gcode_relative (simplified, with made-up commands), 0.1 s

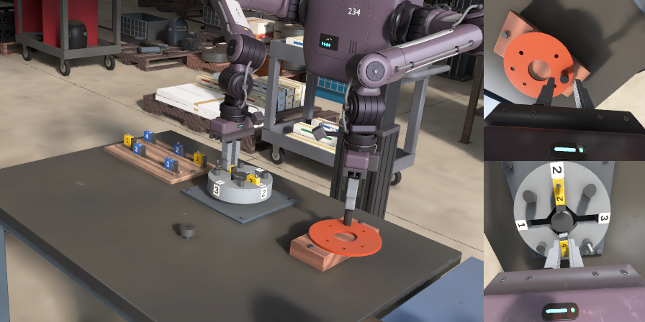R 538 -27 79, 0 0 -100, 100 -6 0, 13. L 533 315 101, 0 0 -100, -88 -47 0, 34. Base. Camera 1679 924 660, -73 -58 -36, -65 76 8

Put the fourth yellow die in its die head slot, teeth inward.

T1 G91 G1 X0.2 Y0.3 Z-1.0 A0.0 B0.0 C0.0 S0.0
